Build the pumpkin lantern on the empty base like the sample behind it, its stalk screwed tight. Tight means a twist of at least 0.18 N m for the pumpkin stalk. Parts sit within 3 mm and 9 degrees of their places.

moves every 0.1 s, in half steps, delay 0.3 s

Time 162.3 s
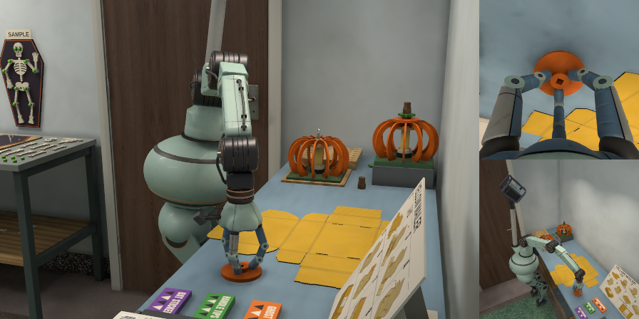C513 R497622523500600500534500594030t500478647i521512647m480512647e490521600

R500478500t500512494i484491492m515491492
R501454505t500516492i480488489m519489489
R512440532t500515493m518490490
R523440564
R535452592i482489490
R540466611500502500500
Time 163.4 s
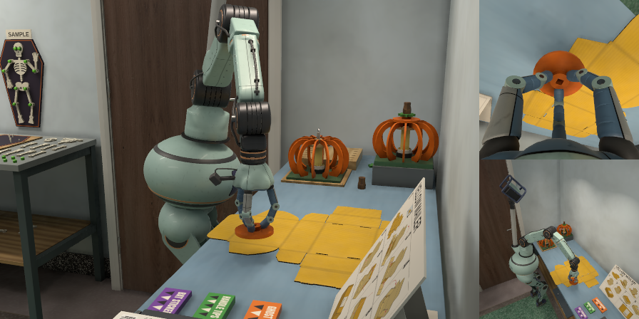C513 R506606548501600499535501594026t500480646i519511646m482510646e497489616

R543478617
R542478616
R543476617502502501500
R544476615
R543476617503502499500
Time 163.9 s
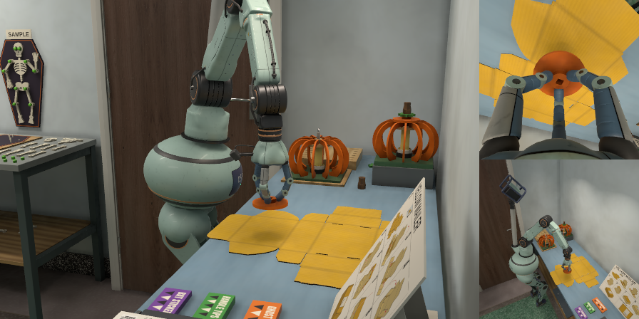C513 R518599580500600499536501593026t500480646i519511646m482510646e504471636

R543476617
R543476617503502499500
R543476617
R543476617
R545476618503502499500
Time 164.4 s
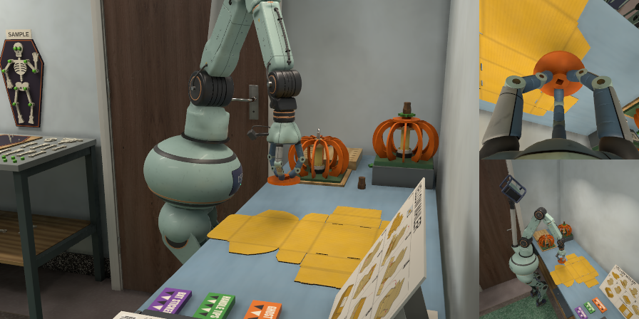C513 R529593612500600499537501593026t500480646i519511646m482510646e506460658

R546476616
R545476618i482488490m518491491
R543476617503502499500
R544476615
R546474616
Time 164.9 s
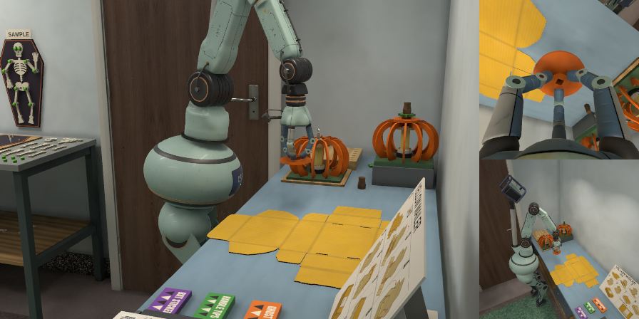C513 R540586643500600499539501592026t500480646i519511646m482510646e501453677

R546474616503502499500
R545476618
R545476618
R547476619504502500500
R547476619
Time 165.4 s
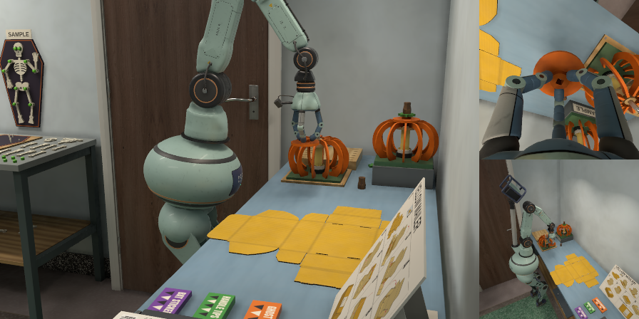C513 R551580675500600499540501592026t500480646i519511646m482510646e496450687

R545476618502502501500
R542478612
R538484598
R530500572503502499500
R519514543
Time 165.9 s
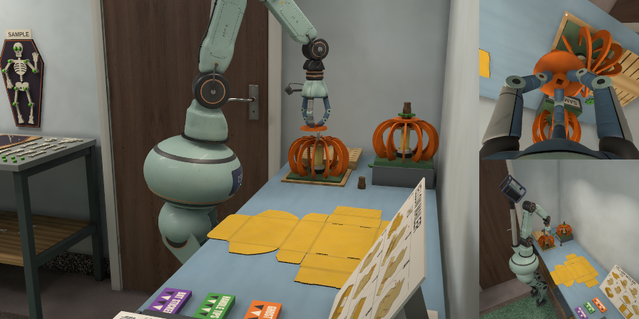C513 R562573707500600499541501591026t500480646i519511646m482510646e500451692

R510514519
hold
hold
hold
hold
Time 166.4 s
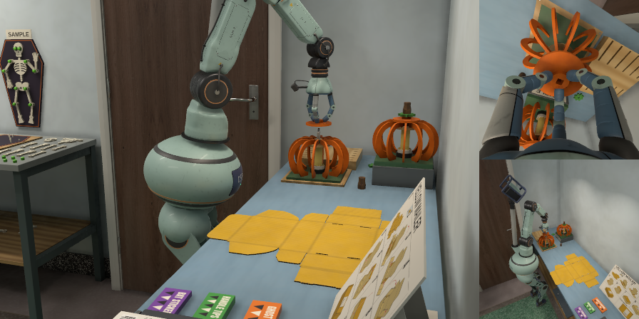C513 R568574723500600500542500591026t500480646i519511646m482510646e508454697

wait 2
R501502498
R501508498502500501500
R501510498502500504500
R501510498
R501512498
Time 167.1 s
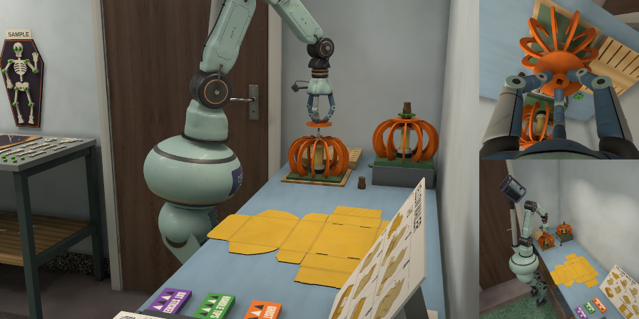C513 R569574723500600500542500591026t500480646i519511646m482510646e508454697

R498512499
R500512500
R500510500
R500510500
R500510500
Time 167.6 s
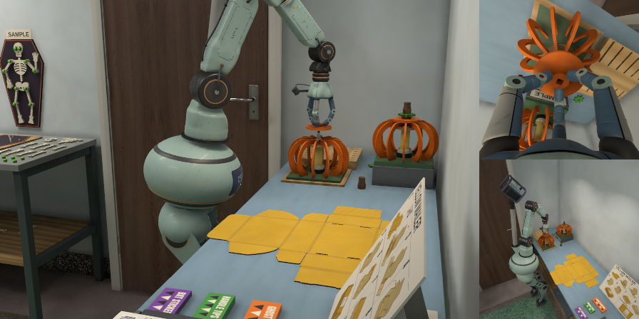C513 R569577723499600501542499591026t500480646i519511646m482510646e510455697

R500512500
R500512500
R500510500
R500510500
R500512500
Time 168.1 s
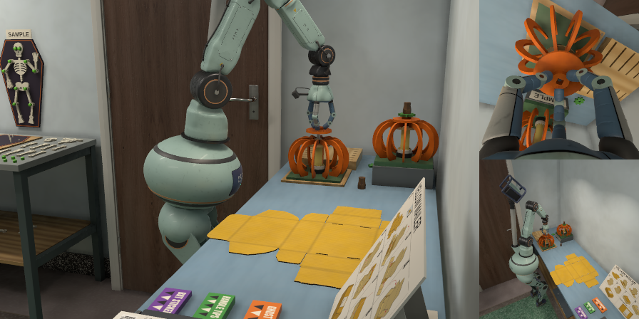C513 R569580723499600501542499591026t500480646i519511646m482510646e512456698

R500512500
R500510500
R500510500i481488489m516490491
R500512500
R500512500
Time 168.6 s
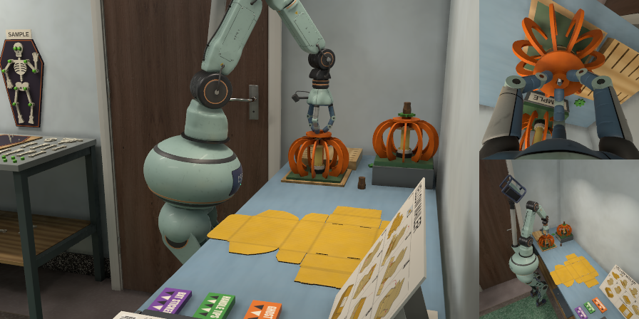C513 R569583723499600501542499591026t500480646i519511646m482510646e514457699

R500510500
R500508500
hold
R500500500
hold
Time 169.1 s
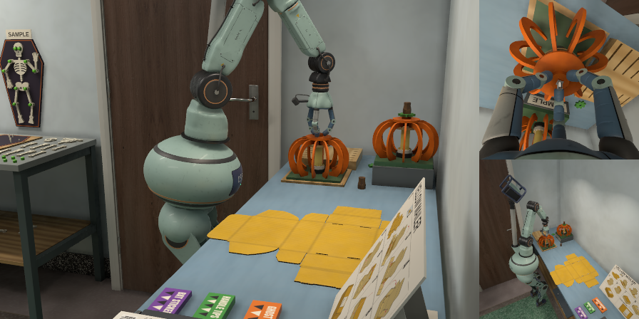C513 R569586723499600501542499591026t500480646i519511646m482510646e516458699

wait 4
Rt500514494i482488490m516491492
Rt500507498i491494496m508496497
R502500501500502500500t500499500i500500501m499500500
Rt500498500i502501500m498501500
Rt500496500i503502500m496502500
R500502500t500488500i510506500m490506500
R500500500t500476499i520512499m483510500
R500492500t500475499m484510500
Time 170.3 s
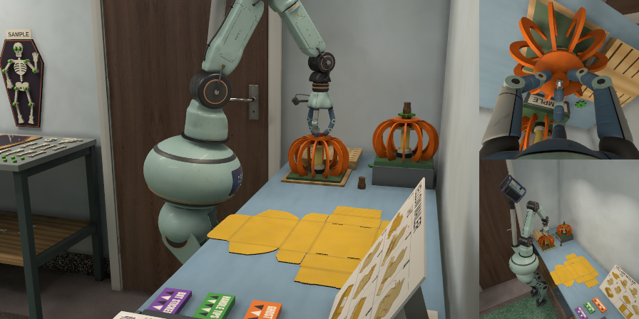C513 R569586723499600501543500590029t500478647i520512647m480511646e516458700

R500482500500498500500t500485499i510506499m486508500
R500468500t500499500i502501500m495503500
R505460503500502500500t500505501i498499500m499500500
R534464517500508500500m502499500
R570478535500516500500
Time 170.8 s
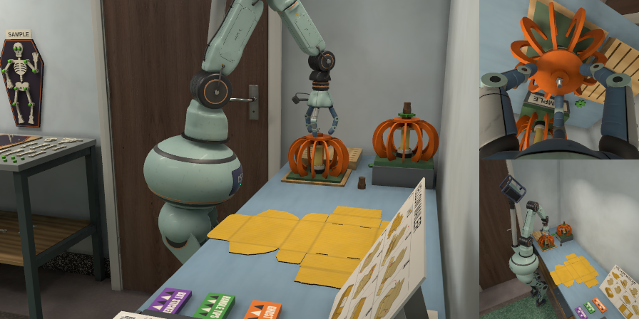C513 R569584723499600501543500590075t500452646i539523646m463521646e515457699

R595508548500526500500
R605536553498532499500
R607552554498534499500
R605558553499532497500
R605562553501528498500
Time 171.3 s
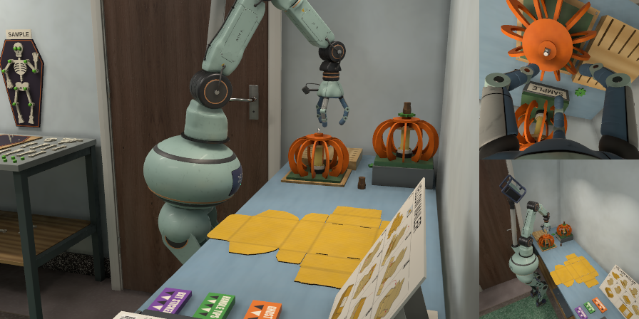C513 R581578729499600501553500585071t500457646i537522646m462522646e520460702

R603566554501526498500
R598570554499522497500
R593572551500516496500
R584574546502514497500
R573574542501512498500
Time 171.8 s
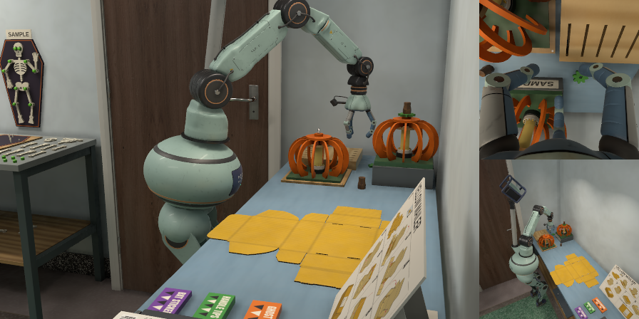C513 R610593744498600500574501567070t500457646i537522646m463521646e544484714

R547566527
R521552512
R505526503
R502508501501502498500
hold
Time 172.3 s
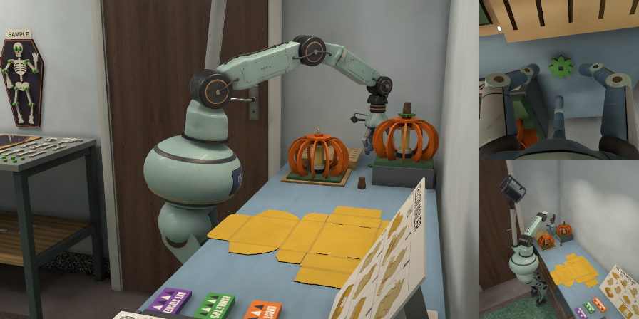C513 R630612756499600499582501558070t500457646i537522646m463521646e558514723

hold
hold
R498510499
R499522497501500498500
R499530497
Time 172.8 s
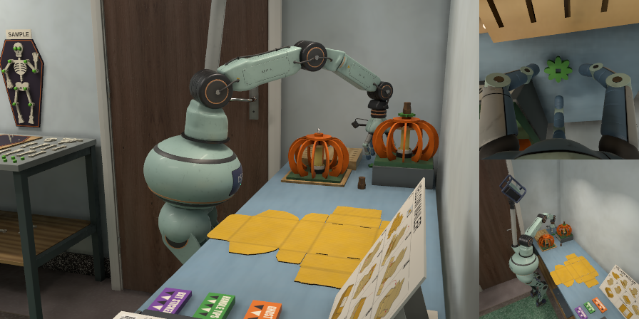C513 R630616756500600500582500557070t500457646i537522646m463521646e558517724

R500530500
R500528500
R500524500
R500514500
R500504500
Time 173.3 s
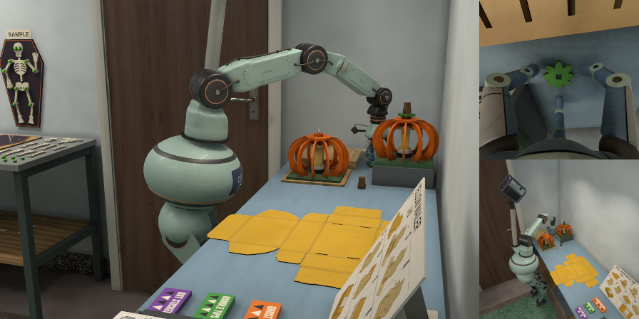C513 R630622756500600500582500557070t500457646i537522646m463521646e559520724

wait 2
Rt500505500i496498500m504498500
R500500500500502500500
Rt500505500
Rt500505500i496498500m504498500
Rt500505500i496498500m504498500
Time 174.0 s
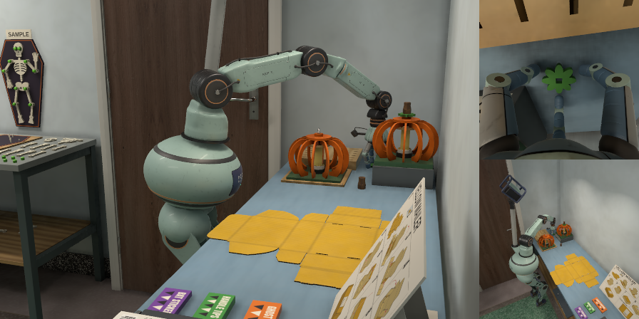C513 R630624756500600500582500557067t500459647i536521646m464521646e559522724

Rt500505500i497498500m504498500
Rt500505500i497498500m504498500
Rt500505500i497498500m504498500
Rt500505500i497498500m504498500
Rt500505500i497498500m504498500
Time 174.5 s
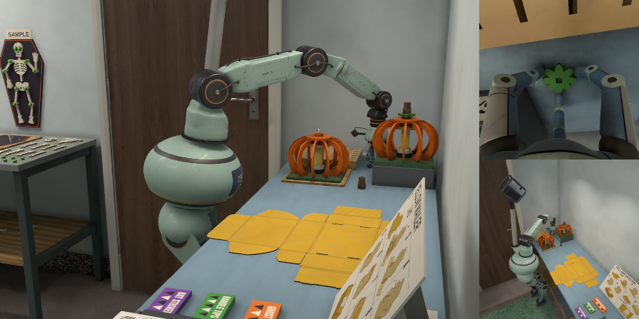C513 R630624756500600500583500556054t500466647i531518646m470518646e559522724

R500502500t500501500i500499500m500499500
Rt500505498i494496498m506496498
Rt500510496i487492495m512493495
R500498500t500513495i483490494m516491494
R500476500
R497452498500498500500m514493495
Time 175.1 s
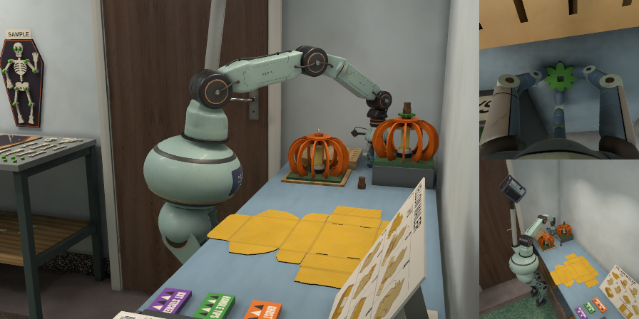C513 R630624756500600500583500556045t500471646i528516646m474515646e559522724

R476428489t500507498i489494496m510495496
R451414477500498500500t500507497i488494495m511494495
R428410465500496500500
R411416458499494502500
R405420457499494502500
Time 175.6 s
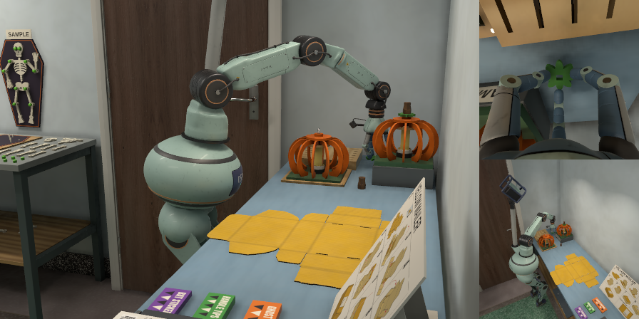C513 R627613754501600500582499557036t500476645i525514645m477512645e557513723

R404422454499494502500
R401424452499494502500
R400428450499494502500
R399432447499494502500
R398438444499494502500
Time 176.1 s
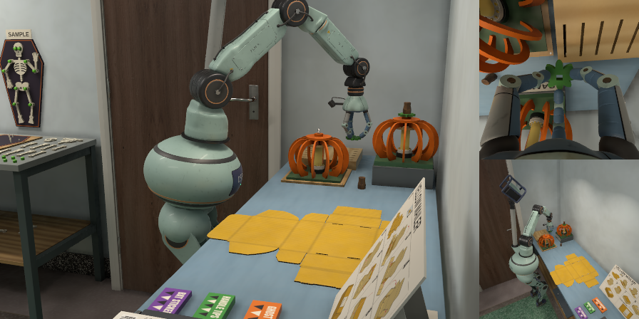C513 R603590742501600500579499561036t500476645i525514645m477512645e540479713

R401450443501494503500
R411464447500494504500
R435488460498496503500
R460508477
R483512490
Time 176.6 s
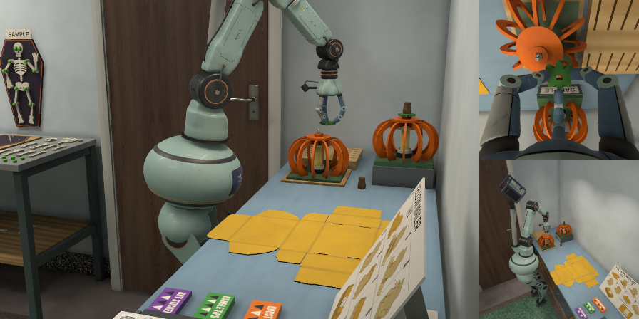C513 R576574728502600501576498566036t500476645i525514645m477512645e515458701

hold
hold
R500500500
hold
hold
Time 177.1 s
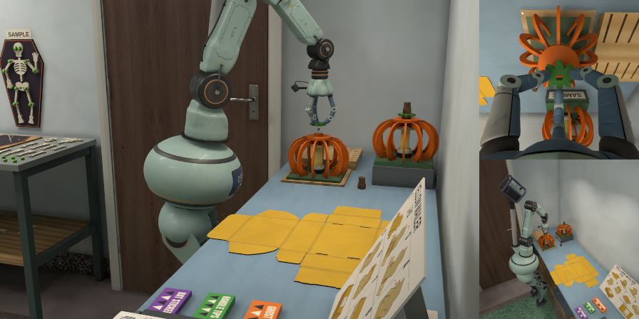C513 R569575723500600500575500566036t500476645i525514645m477512645e508454697

hold
R501502498
R504506498498500499500
R504508498497502498500
R505508499497504498500
R503508499
R501510498
R500512500
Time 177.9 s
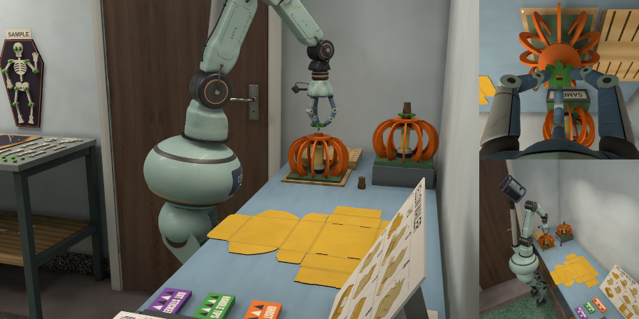C513 R569576723501600499575500566036t500476645i525514645m477512645e509455697

R500512500
R500510500
R500510500
R500512500
R500512500
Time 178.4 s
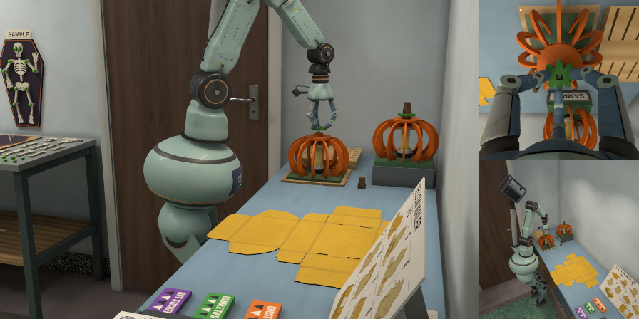C513 R570579723501600498576500565036t500476645i525514645m477512645e511456698

R500512500
R500512500
R500510500
R501506498
R500500500
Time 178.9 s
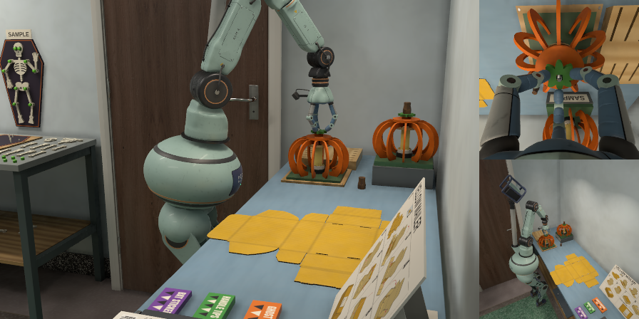C513 R570582723501600498576500565036t500476645i525513645m477512645e513457699

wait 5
Rt500507498i489495496m510495496
R501500498500502500500t500499499i495498498m503499498
Rt500490501i505504501m493505501
Rt500485502i510507502m488508502
Rt500486502i511508501m488508502
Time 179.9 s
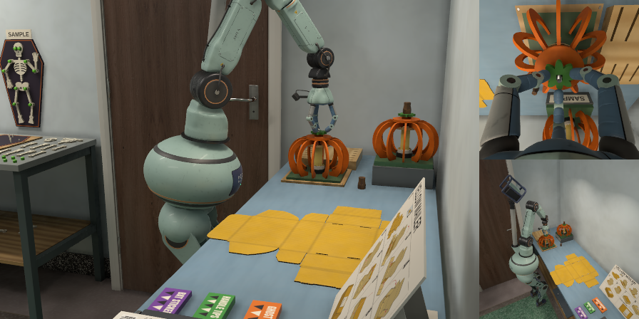C513 R570582723501600498576500565036t500476645i525513645m477512645e514457699

R500498500t500493501i507504501
R499482502m497502500
R502464497500498500500
R519464471500496500500
R540478442500494500500i499500500
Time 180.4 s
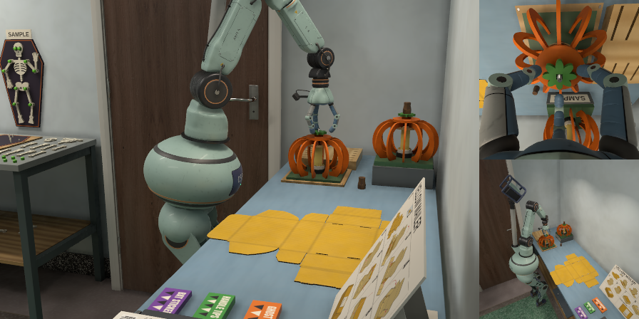C513 R570582722501600498576500564064t500460647i535520647m466520646e513457699

R558502418502494501500
R567526407502494501500
R569550408500492500500
R566568418500490500500
R561584426500492500500
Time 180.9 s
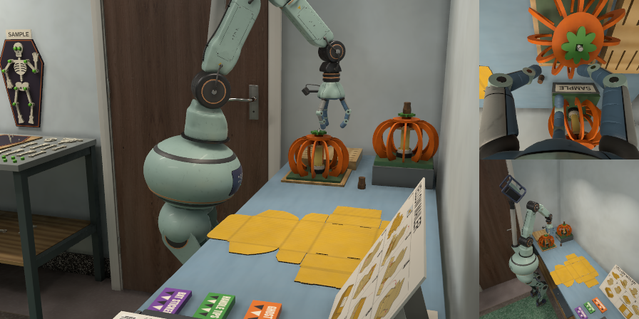C513 R579577709501600500574500568064t500460647i535520647m465520646e513456695

R558592434498492499500
R552594442498494499500
R541590452500494500500
R526572471
R511552488
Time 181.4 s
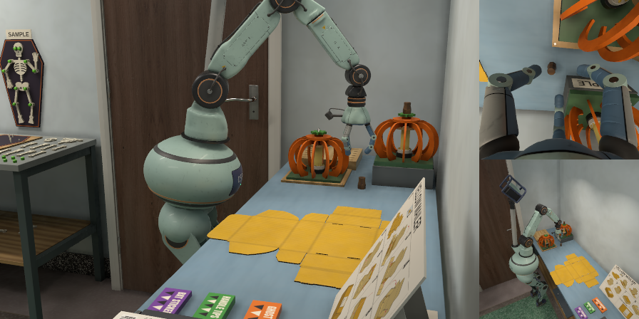C513 R596597689500600500568500573064t500460647i535520647m465520646e534469689

R503528499
hold
hold
hold
R500500500
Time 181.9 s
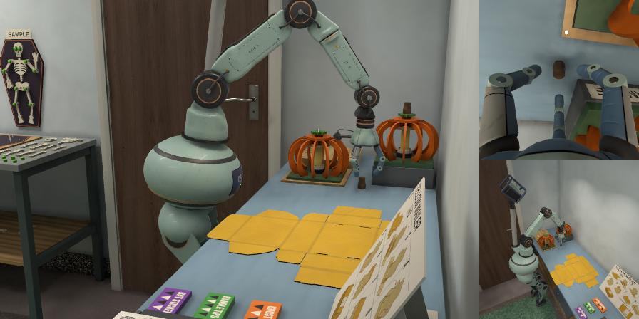C513 R601612683500600500566500575064t500460647i535520647m465520646e546481685

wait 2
R498514499498504499500t500505500i495497500m504498500
R498528499498506499500
R497532501500506500500t500505500i495497500m504498500
R498528499t500505500i495497500m504497500
R498526499500502500500m504497500
R500524500t500501500i498499499m500499500
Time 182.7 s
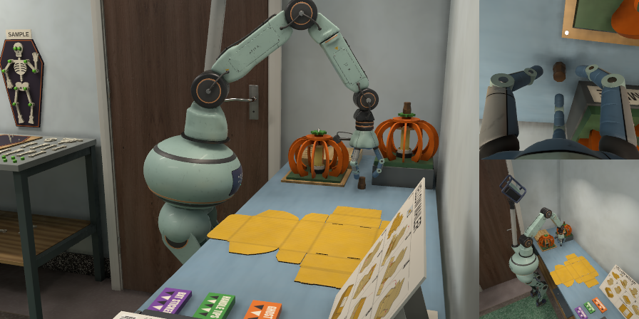C513 R600615683500600500568500573057t500464647i531518647m468519646e547483686

R500524500t500505499i494496498m505497499
R500522500t500501500i500499500m502499500
R500512500i501500500
hold
R500500500
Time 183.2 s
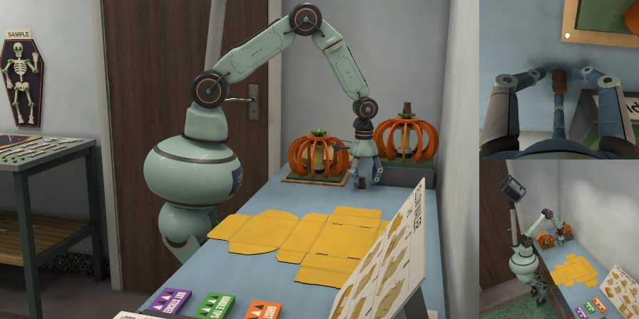C513 R600622683500600500570500572047t500469646i526515646m472516646e550488685

hold
Rt500505500i496498500m504498500
hold
Rt500505500m504498500
Rt500505500i496498500m504498500
Rt500505500m504498500
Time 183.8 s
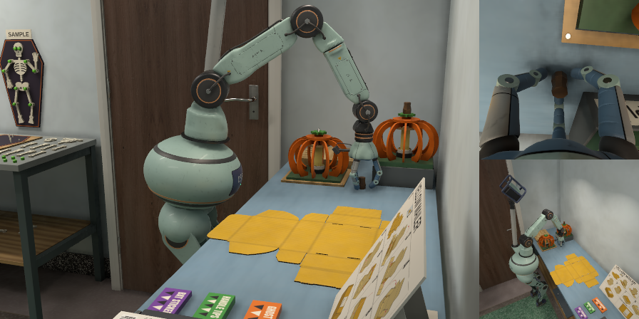C513 R600623683500600500570500572041t500472647i525514646m475514646e551489685

Rt500505500i496498500m504498500
Rt500505500i496498500m504498500
Rt500505500m504498500
Rt500505500i496498500m504498500
Rt500501500i499499500m501499500
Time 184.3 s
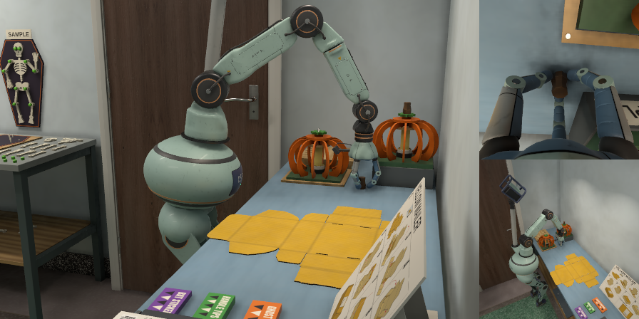C513 R600623683500600500570500572028t500480647i520511646m480511646e551489685

R500500500500502500500t500512493i484490491m515490491
Rt500524486i470482479m529482479
R500496500t500532479i463478468m537478468
R500476500500498500500t500530479m536479469
R499452502500494500500i464479470
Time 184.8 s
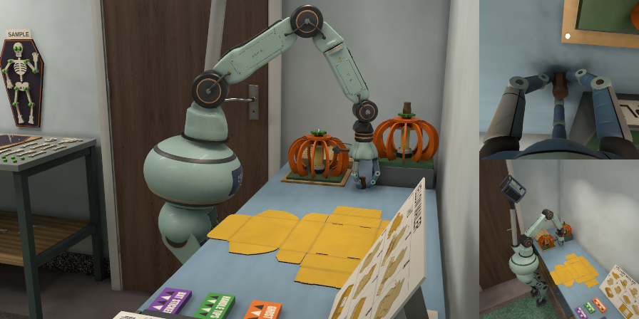C513 R600623683500600500570500571022t500483646i517510646m483510646e551489685

R491432511500478500500t500530480
R484424523500458500500t500529481i465478470
R478426534500436500500
R473436540500422500500
R470442540499418502500
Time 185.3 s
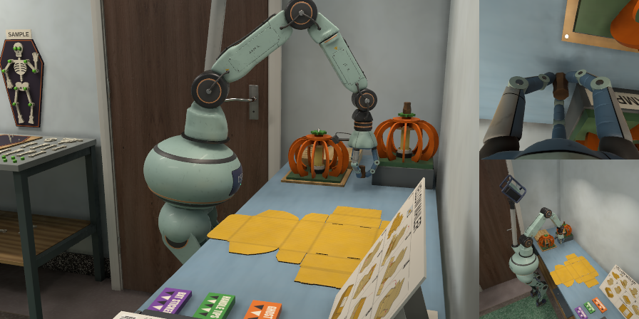C513 R599612685500600500561500579020t500485645i516511645m484509646e546482686

R470442540499416502500
R469442542499416502500
R468444544500416500500
R468450544502416501500
R466452543501416503500
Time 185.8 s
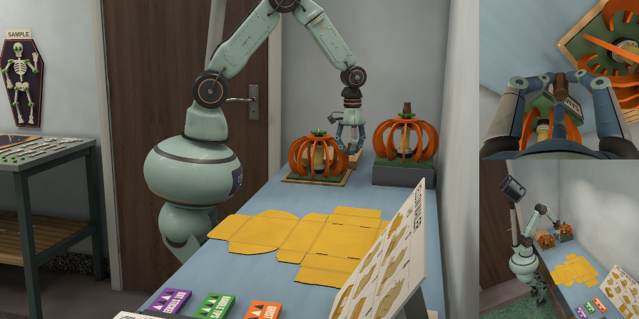C513 R592595695501600499493501600020t500485645i516511645m484510645e534469691

R464456546499416502500
R460458549500416500500m537480469
R457460551500416500500
R456464553499420502500
R453468554501426503500
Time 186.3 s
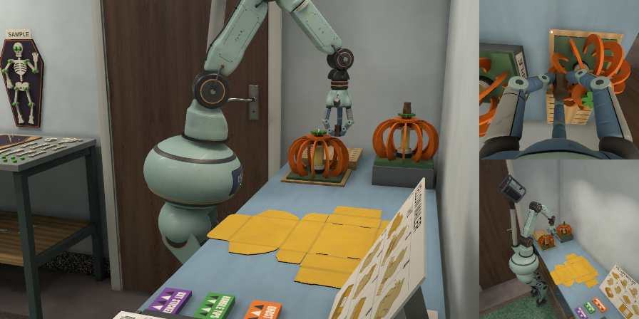C513 R582581708501600500424501565020t500485645i516511645m484510645e520460694

R457476551502436501500
R467496537502454501500
R483512522500472500500
R492512509500488500500
R499504502502496501500
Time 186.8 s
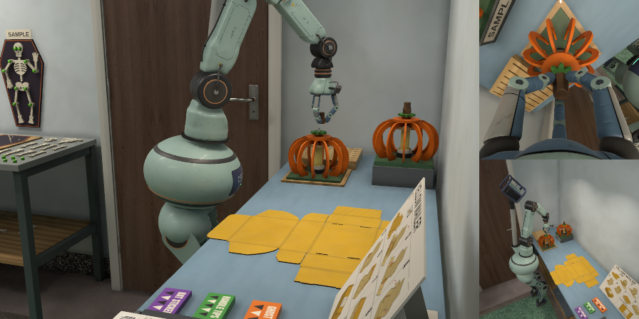C513 R570573721501600500400501503020t500485645i517510645m484510645e508454696

hold
hold
hold
hold
hold
